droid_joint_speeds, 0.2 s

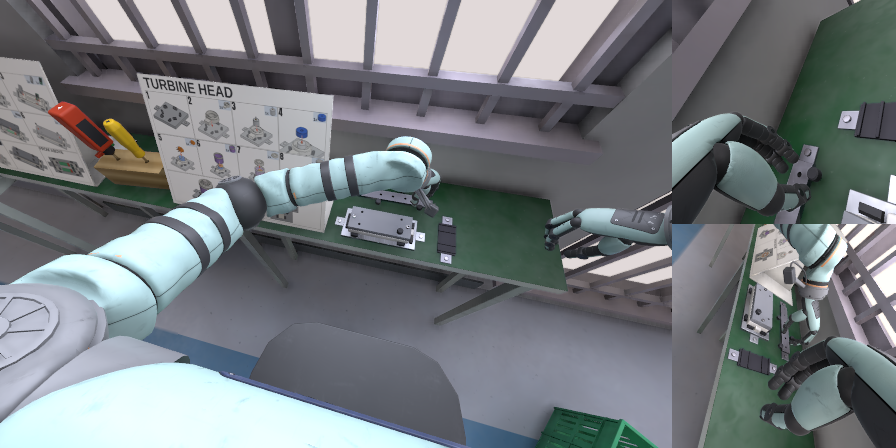R joints 32 104 -32 128 125 -46 -17, 384 -286 942, 0 -1 -100, 50 86 -1, 14, tips 13 27 105, 20 53 105, 6 53 105. L joints 64 17 -56 88 57 -83 63, 518 -78 829, -1 1 -100, -82 57 1, 21, tips 13 -22 104, 20 -56 105, 5 -56 105. Torso joints 218. Base. Head 14 52. Camera 144 16 1323, 47 15 -87, 24 -97 -4

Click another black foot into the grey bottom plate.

[-0.01, 0.00, 0.00, 0.00, 0.01, 0.01, -0.01, 0.83, 0.000, 0.000, 0.000, 0.000, 0.000, 0.000, 0.000, 0.000, 0.000, 0.00, 0.03, -0.02, -0.11, 0.09, 0.31, -0.47, 0.73, 0.000, 0.000, 0.000, 0.000, 0.000, 0.000, 0.000, 0.000, 0.000, 0.000, 0.000, 0.000, 0.00, 0.00, 0.00]
